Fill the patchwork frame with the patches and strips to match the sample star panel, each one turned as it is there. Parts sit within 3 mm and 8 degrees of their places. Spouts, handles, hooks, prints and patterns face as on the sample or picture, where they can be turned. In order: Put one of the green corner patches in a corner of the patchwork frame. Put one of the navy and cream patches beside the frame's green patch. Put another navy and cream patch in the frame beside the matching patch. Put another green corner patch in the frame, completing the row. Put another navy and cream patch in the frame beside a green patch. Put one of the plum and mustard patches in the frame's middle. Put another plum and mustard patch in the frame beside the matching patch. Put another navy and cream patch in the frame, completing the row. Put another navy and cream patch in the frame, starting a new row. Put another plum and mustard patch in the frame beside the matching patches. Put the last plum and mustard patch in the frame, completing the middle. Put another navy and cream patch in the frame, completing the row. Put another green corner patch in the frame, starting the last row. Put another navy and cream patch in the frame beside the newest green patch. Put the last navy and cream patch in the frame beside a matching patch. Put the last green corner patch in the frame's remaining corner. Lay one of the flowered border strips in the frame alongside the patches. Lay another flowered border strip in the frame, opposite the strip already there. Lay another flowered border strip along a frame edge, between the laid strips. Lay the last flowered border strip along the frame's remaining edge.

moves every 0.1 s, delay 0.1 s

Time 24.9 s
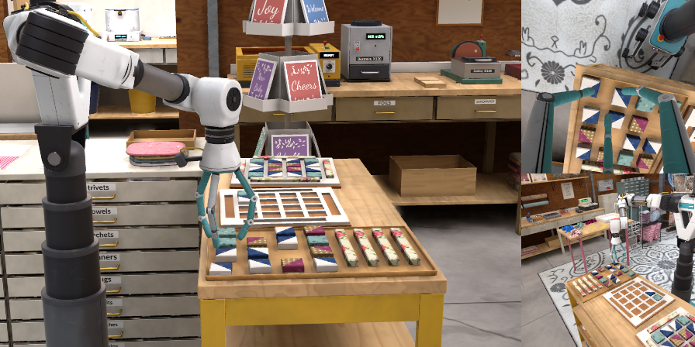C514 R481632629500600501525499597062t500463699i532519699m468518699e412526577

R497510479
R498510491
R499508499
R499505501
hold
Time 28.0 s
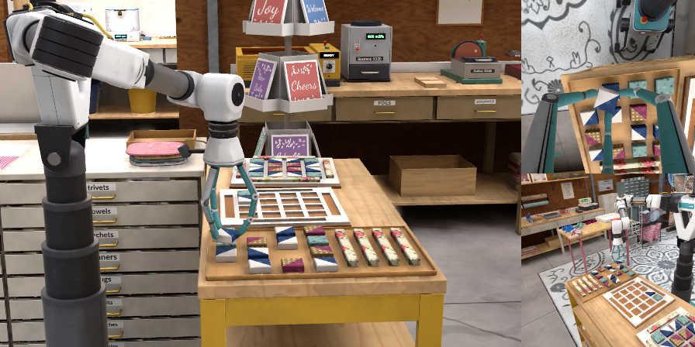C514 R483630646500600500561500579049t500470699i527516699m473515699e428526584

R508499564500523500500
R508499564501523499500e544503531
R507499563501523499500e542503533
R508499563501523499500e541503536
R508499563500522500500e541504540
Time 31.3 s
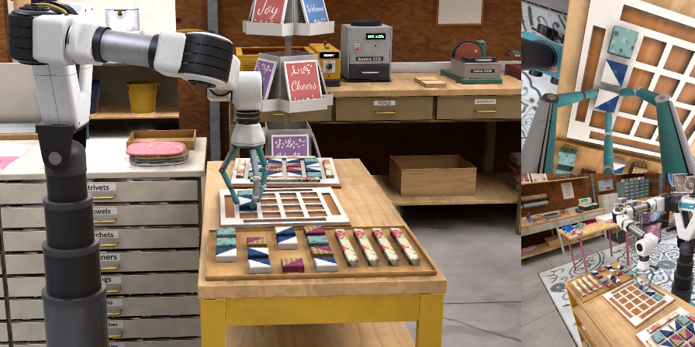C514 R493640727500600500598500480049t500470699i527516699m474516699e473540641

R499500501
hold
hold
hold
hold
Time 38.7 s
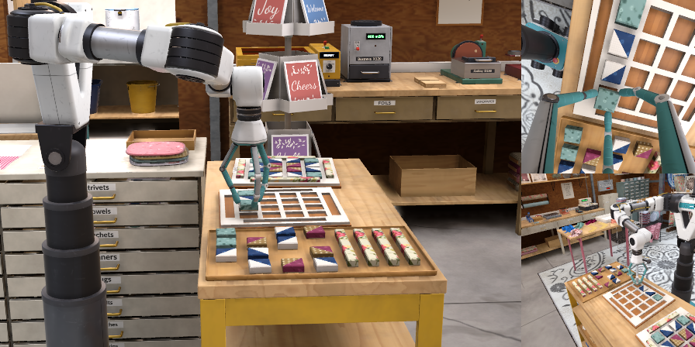C514 R494636713500600500598500480049t500470699i527516700m473516699e469536629

R499504501
R499502501
hold
hold
hold
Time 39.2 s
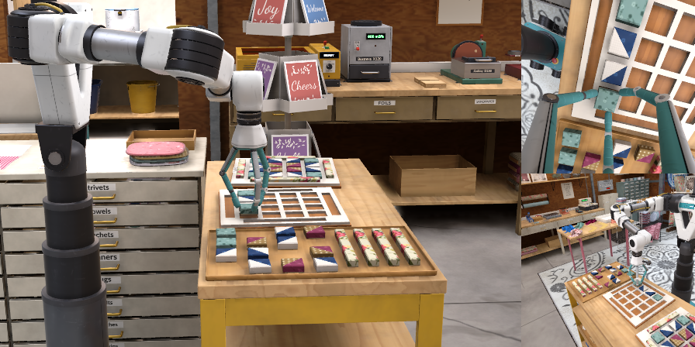C514 R494638713500600500598500480049t500470699i527515699m473516699e469537629

R499503500
R499506500
R499506500
R500504501
R499502501
R498501500
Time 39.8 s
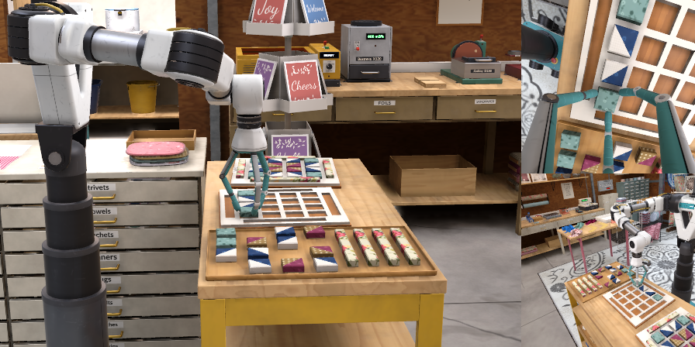C514 R494640712500600500598500480049t500470699i527515699m473516699e469538629

hold
R499500501
hold
Ri491497498m506496499
hold
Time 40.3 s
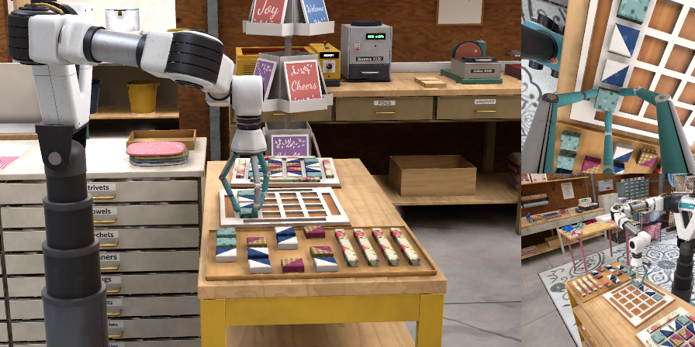C514 R494640712500600500598500480049t500470699i527515699m474516699e469539629

hold
R499500501t500502499i496498499m504498499
R499502501t500499500i501500500m501500500
Rm500501500
Rt500498500i502501500m499501500
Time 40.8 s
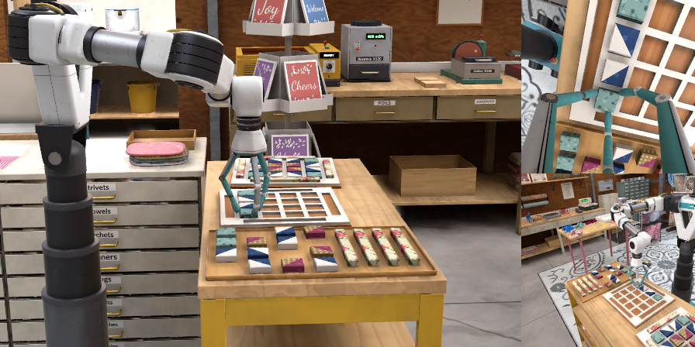C514 R494641712500600500598500480051t500469699i528516699m472516700e469539629

R499498501t500498500m498501500
R499496501
R499490501t500499500
R499485501t500499500
R499479500
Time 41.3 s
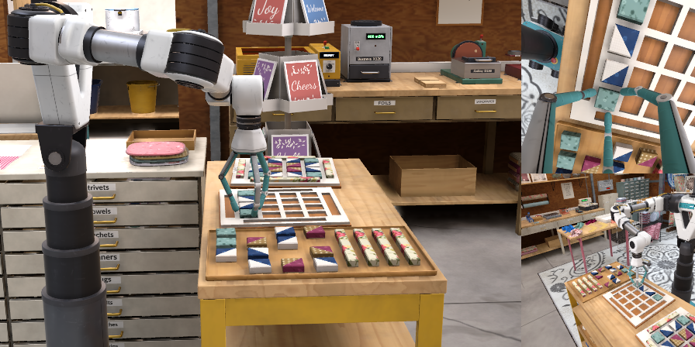C514 R494639712500600500598500480055t500467699i529517699m471517700e469538629

R499476496t500497500i503502500m497502500
R497478486t500496500
R494483473
R492489457e478490461
R490493446500501500500e470490452
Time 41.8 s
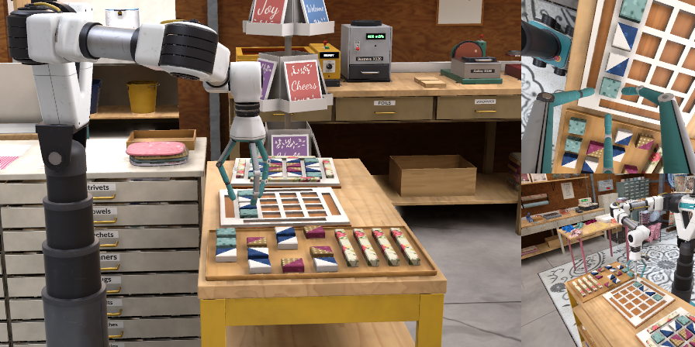C514 R493631704500600500598500480062t500463699i532518699m468519700e465533620

R489496439e464493449
R488497437e459494448
R487499437e457496452
R487499437e454495454
R488499437499501500500
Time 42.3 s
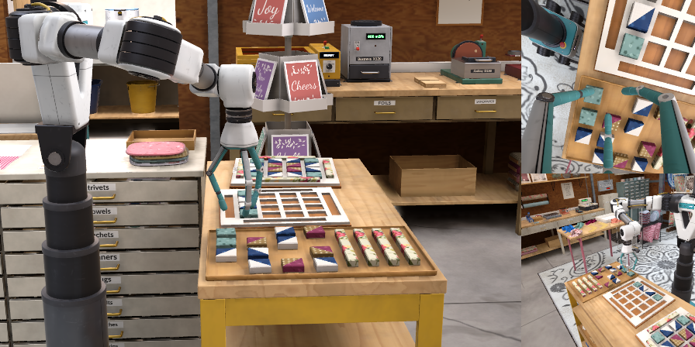C514 R488630676500600501598500479062t500463699i532518699m468519700e448530598

R488500437
R489502438
R489505441
R491508451e461502478
R493510464
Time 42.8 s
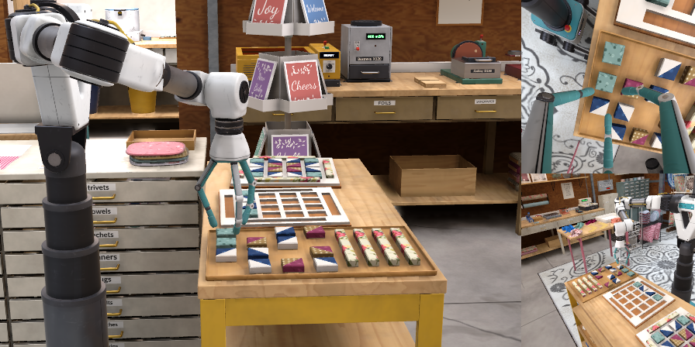C514 R484632650500600500598500478062t500463699i532518699m468519700e427531583

R496510480499501500500
R498510492
R498508499
R499505501
R499502501500500500500
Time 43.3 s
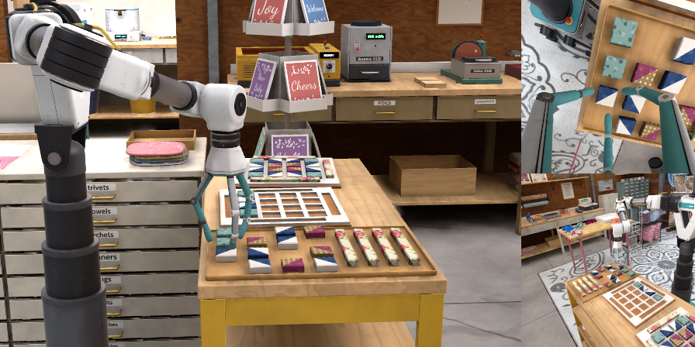C514 R483636644500600500597500478062t500463699i532518699m468519700e424532582

hold
hold
hold
R500504501
R500510501
R499513501
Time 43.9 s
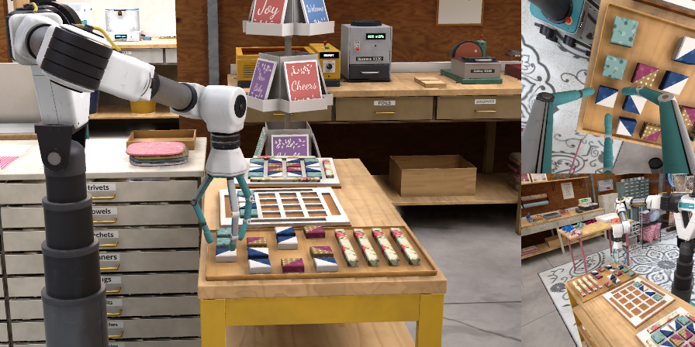C514 R483637644500600500597500478062t500463699i532518699m468519700e424533582

R499512501
R499508501
R499505501t500502500i498499500m502498500
Rt500504500i496498500m504497500
R499499501t500504500m504497500
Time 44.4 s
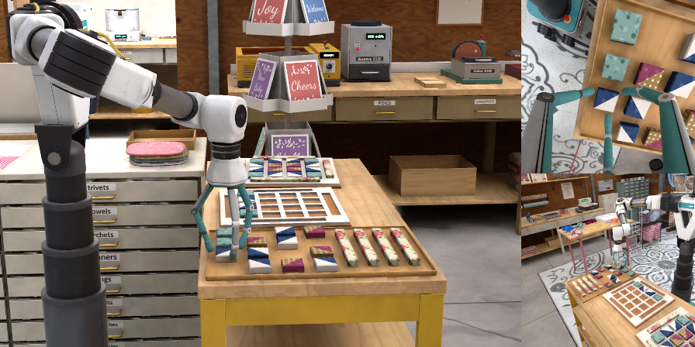C514 R483642644500600500597500478060t500464699i531518699m469518700e425534582

Rt500504500i496498500m505498500
Rt500504500i496498500m504498500
Rt500499500i500500501m501500500
R500496501t500503500i495497499m506497499
R499490501t500505499i493496498m507496498
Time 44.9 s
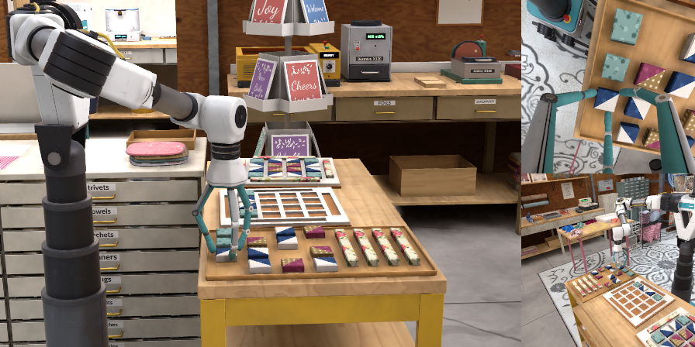C514 R483642644500600500597500478052t500467699i528516700m473516700e425534582

R499483501t500506499i492496498m508496498
R499477502500498500500
R500474505500496500500e497487498
R502477513500490500500
R504482523499484500500
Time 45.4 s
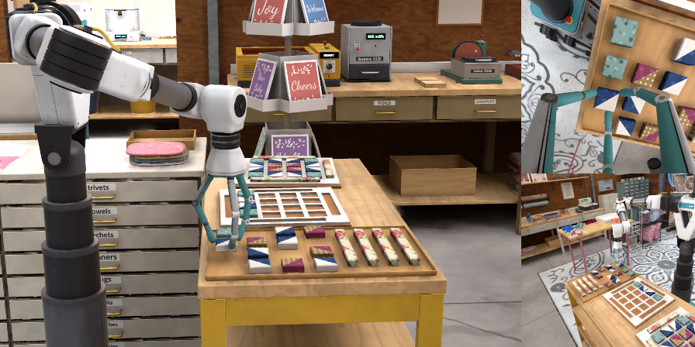C514 R483634645500600500598500480049t500469699i527516699m475515699e424530582

R506488539499479500500
R509492551500477500500
R511496561500476501500
R512498566500476501500e550497536
R513498568500476500500e550498541
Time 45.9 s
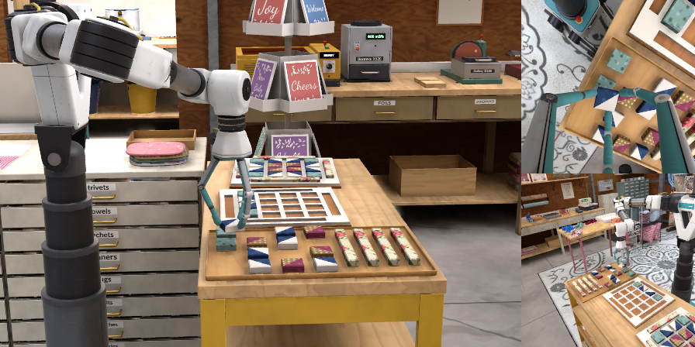C514 R487630663500600500599500512049t500469699i527516699m475515699e442529593

R512498569500476499500e547499544
R512499568501476499500e544500547
R512499568501476500500
R512499568501476500500
R512499568500476500500
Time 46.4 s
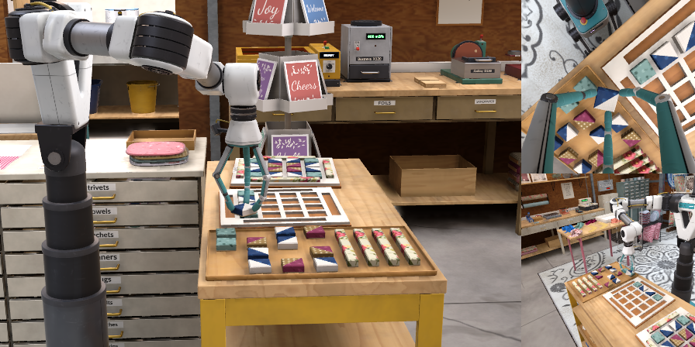C514 R493630693500600500588500547049t500469699i527516699m475515699e462529615

R512499568500476500500
R512499568500477499500e528503558
R512499568501477499500e524502559
R512499569501476499500i494495499
R512499568501476500500
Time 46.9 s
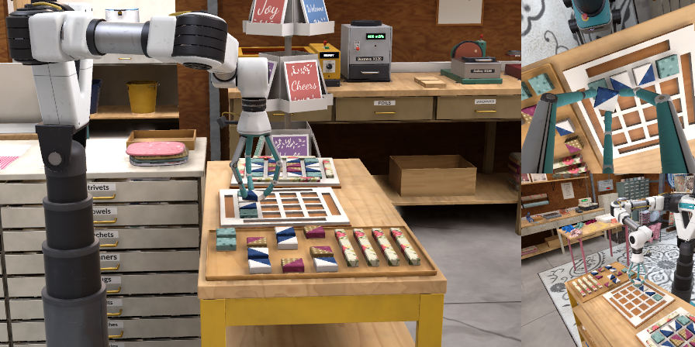C514 R498630723500600500566500575049t500469699i527516699m475515699e474530642

R512500567500476500500
R512502563500476500500
R510504558500477499500e505508555
R507507545501478499500e502507542
R505508531501480499500i492496498m505496499
